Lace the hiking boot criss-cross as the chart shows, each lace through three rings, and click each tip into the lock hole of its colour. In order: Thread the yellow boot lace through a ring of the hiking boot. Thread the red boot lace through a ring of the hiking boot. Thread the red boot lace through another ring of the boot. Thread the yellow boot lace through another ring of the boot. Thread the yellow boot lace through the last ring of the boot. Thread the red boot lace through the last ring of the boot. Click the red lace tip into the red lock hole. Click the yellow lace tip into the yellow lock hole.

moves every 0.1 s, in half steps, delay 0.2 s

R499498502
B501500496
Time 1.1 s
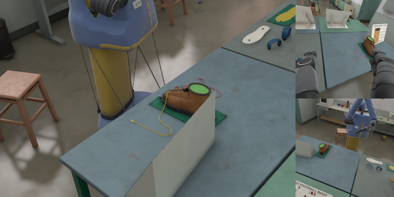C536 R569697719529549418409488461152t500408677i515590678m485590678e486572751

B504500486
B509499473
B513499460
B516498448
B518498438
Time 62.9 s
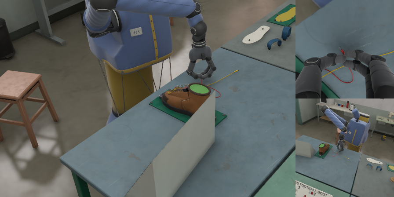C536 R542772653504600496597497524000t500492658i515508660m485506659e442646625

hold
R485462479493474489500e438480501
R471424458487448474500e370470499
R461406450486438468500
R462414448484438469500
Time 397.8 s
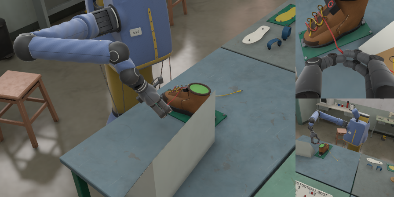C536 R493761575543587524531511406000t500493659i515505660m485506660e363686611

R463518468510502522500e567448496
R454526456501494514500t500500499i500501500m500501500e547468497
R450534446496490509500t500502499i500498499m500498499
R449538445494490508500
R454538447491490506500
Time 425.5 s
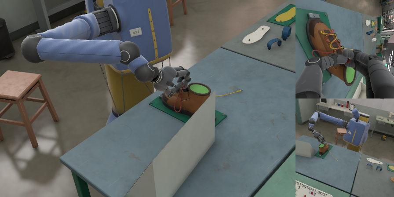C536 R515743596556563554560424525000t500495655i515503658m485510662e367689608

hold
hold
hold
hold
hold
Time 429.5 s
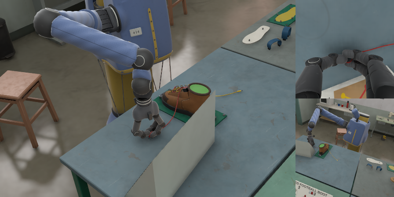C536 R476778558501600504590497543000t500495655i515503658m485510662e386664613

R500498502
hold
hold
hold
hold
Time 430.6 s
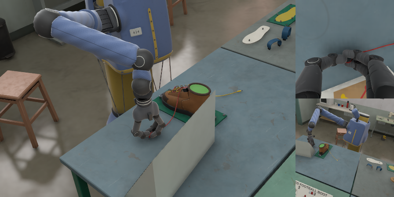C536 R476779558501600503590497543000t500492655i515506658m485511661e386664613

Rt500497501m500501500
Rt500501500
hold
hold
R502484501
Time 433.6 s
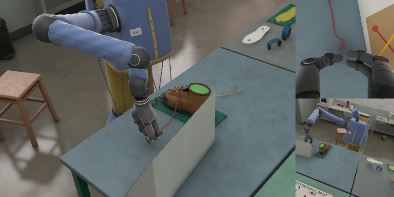C536 R476772549505600500556497417007t500485659i515514660m485514660e384669611

R533528533
R522520523500496500500
R510518514
R503518505e503510495
R500510502
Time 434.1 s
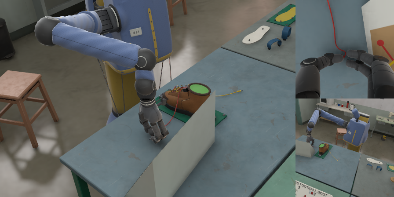C536 R482779555505600501559498419007t500485659i515514660m485514660e386672609

hold
hold
hold
Rt500504500i500496500m500496500
Ri500495500
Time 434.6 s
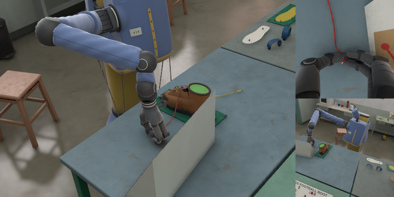C536 R482781556505600501559498419006t500485658i515514660m485514660e386672609

Rt500504500i500495500m500496500
Rt500504501i500495500m500496501
Ri500495500m500496501
Rt500504500i500495500m500495500
Rt500504500i500496500m500495500
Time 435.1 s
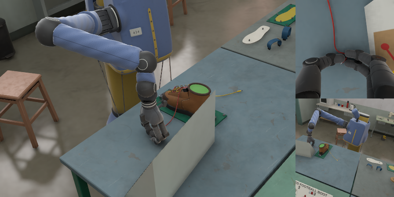C536 R482781556505600501559498420000t500489658i515509660m485510660e386672609

Rt500503498i500497498m500497498
Rt500503498m500496498
Ri500497498
Rt500503498
hold
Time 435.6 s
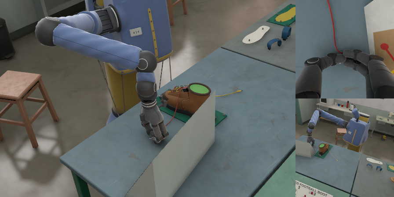C536 R482781555505600501559498420000t500492659i515505660m485508660e386672609

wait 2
R499492502
R499486502
R499480504
R501474504
R500464502
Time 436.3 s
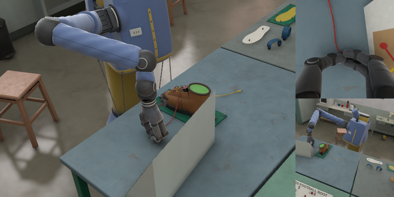C536 R482779556505600501559498420000t500492659i515504660m485508660e386671610

R500460502
R501472504
hold
R500496502
hold
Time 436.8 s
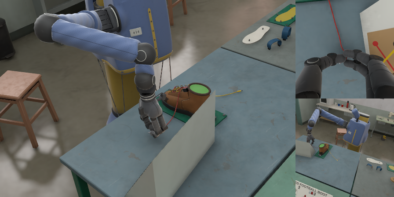C536 R482772556505600501559498419000t500492659i515504660m485508660e386668611

hold
R510450524506484490500e488486509
R519404545514466480500e474470521
R521382552517460477500
R521388552519458477500e488474517
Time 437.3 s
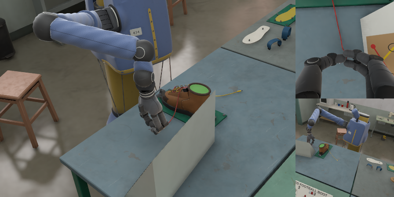C536 R484762560512599507568497427000t500492659i515504660m485508660e382664614

R523406552518452471500e481468523
R524424554518448463500e470482520
R522442556518444454500e462512505
R526456555517442451500e460544489
R535466557513444445500
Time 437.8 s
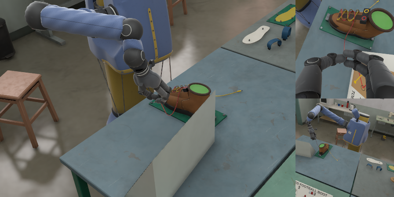C536 R490739575532590531591481463000t500492659i515504660m485508660e375659619

R546474563510448440500
R558482568507452436500
R565488571505456435500
R560494561504464441500
R549500550504470450500e484588477
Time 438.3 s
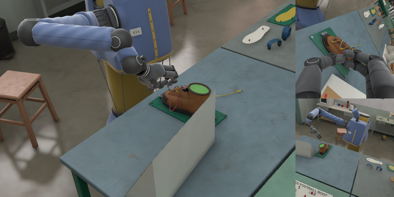C536 R502733590550567555580440499000t500492659i515504660m485508660e366674614

R537508534504482466500e496560484
R527518518504492483500e501546485
R520526507
R517528502
R511516501
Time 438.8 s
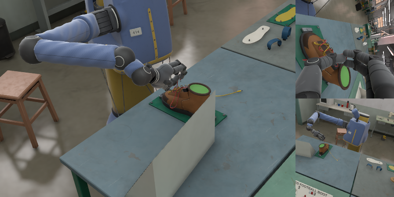C536 R513736600556548567557419511000t500492659i515504660m485508660e365692608

hold
hold
hold
hold
hold
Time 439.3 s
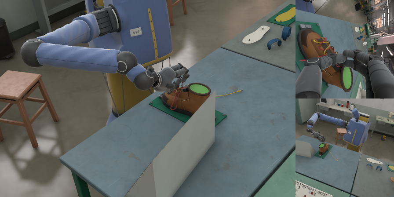C536 R515738600557548567557418510000t500492659i515504660m485508660e365694608

hold
hold
hold
hold
hold
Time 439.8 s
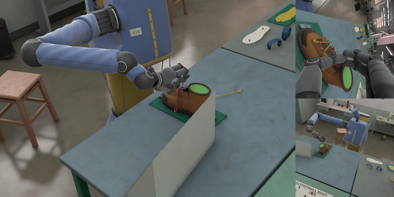C536 R515738600557548567557418510000t500492659i515504660m485508660e365694608

R503502503
R504508501
R506510501
R506508501498500499500
R505502503
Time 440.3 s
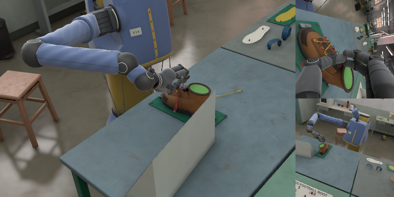C536 R515740600557548567557418510000t500492659i515504660m485508660e366694607

hold
hold
hold
R502498501
hold
R505500503
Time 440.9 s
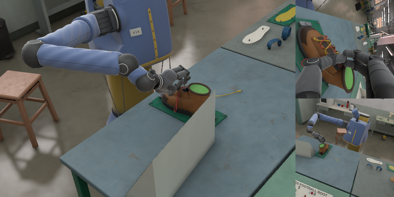C536 R516741599557548567556418511000t500492659i515504660m485508660e366695607

hold
R505500503
hold
R505500503
R505500503
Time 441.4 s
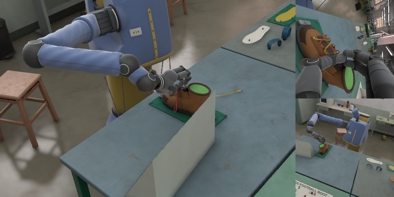C536 R517742600557548567556418511000t500492659i515504660m485508660e367695607

R505500503
R503500503
R505500503502500501500
R500498502500500500500
hold
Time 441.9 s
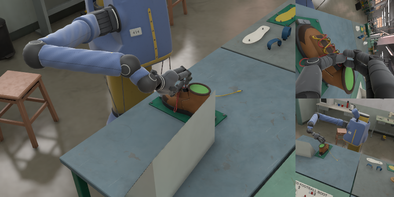C536 R518742600557548567556418510000t500492659i515504660m485508660e368695606

hold
hold
hold
hold
hold
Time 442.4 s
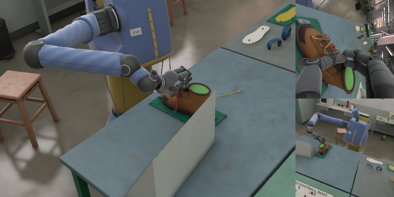C536 R517742600557548567556418511000t500492659i515504660m485508660e368695607

R499496502493504506500
R498496500486510510500
R498494500480512511500
R498496499480510511500
R500496500487506507500
hold
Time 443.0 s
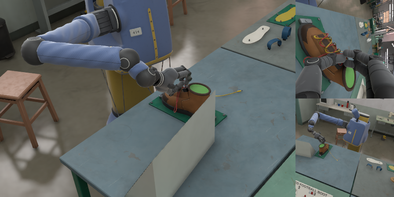C536 R517742599558558557562423516000t500492659i515504660m485508661e366689609

R500498500
hold
hold
hold
R500498500489504505500t500504498m500495498
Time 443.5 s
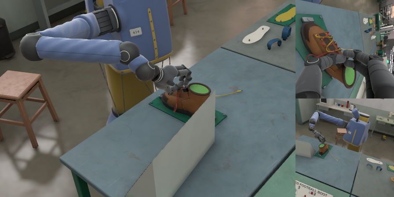C536 R517742599557561554564425517000t500492659i515504660m485508661e366688609

R500496498482510509500
R498494499480512511500t500505497i500496498m500494497
R497496497480510511500
R500496498487506507500t500506496
Ri500496498m500494497
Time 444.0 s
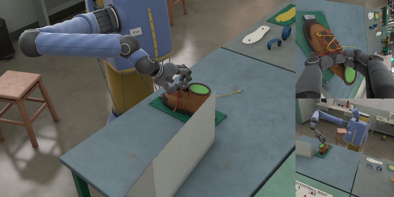C536 R517742598557571543569431522000t500492659i515504660m485508661e365682612

R500498502498500500500t500507495i500496497m500493496
Ri500495497
hold
hold
Rt500508495i500495497m500492496
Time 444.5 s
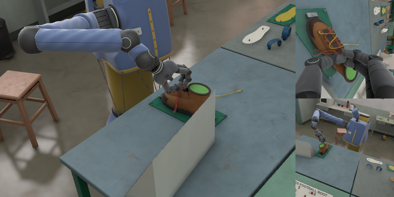C536 R516742597556573539571433523000t500493658i515503659m485507660e365681612

hold
R503498503t500509494i500494497m500491495
R504500501
R504502501t500508495i500495497m500493496
R502502501t500505496i500497498m500494497
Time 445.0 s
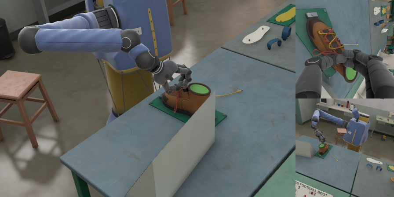C536 R517743597556573539571433523000t500493658i515502659m485507660e366681612

Rt500503498i500499499m500497498
hold
hold
hold
hold
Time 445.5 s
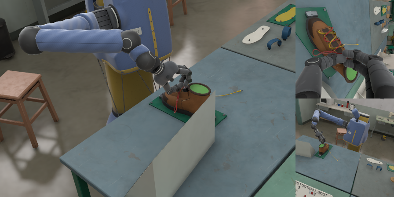C536 R517743597556573539571434523000t500493658i515503659m485507660e366681612

R500498502
R502500501
R502502501
hold
hold
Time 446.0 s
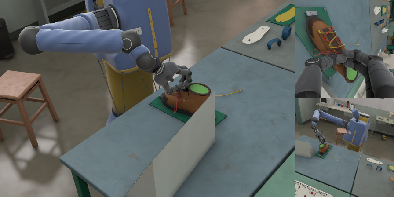C536 R517744597556573539571434523000t500493658i515503659m485507660e366681611

hold
hold
R499496502
R496496501
hold
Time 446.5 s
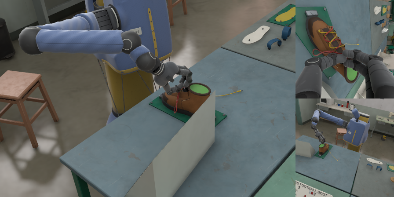C536 R517744596556573539571434523000t500493658i515503659m485507660e366681611

hold
hold
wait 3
R495486505
R489474507e490488509
R482474502499502504500
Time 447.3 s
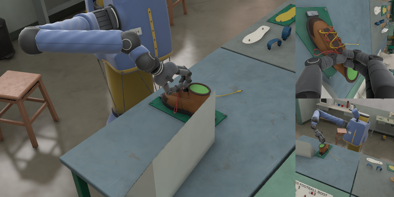C536 R516744596556573539571434523000t500493658i515503659m485507660e366681612

R476486494498504509500
R466508478494506516500
R453530460491508523500
R442542448491512531500e524462506
R432550441488514536500e533454508
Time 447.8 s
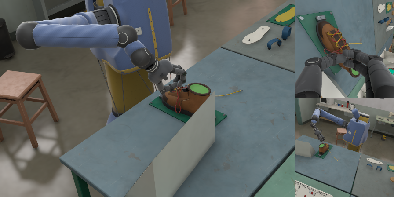C536 R507743591549580534578442522000t500493658i515503659m485507660e364675614

R428554435484514537500e536458505
R428558433482516537500e542466502
R428558433482518537500e543470500
R428558435482518537500
R433556438482516535500
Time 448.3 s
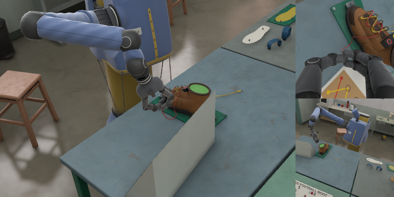C536 R488759573525595518595472515000t500493658i515503659m485507660e372665616

R441554443483514531500
R452546454485512524500
R465540467490508517500e525504492
R476534479e517508492
R485528487
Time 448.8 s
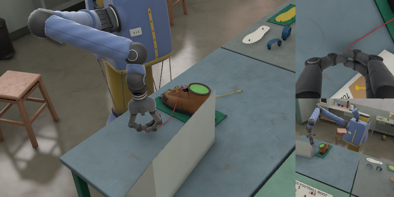C536 R473774558504600504600496506000t500493658i515503659m485507660e380664614

R490518494
R495510495
R497506495
R495506497498500500500
hold
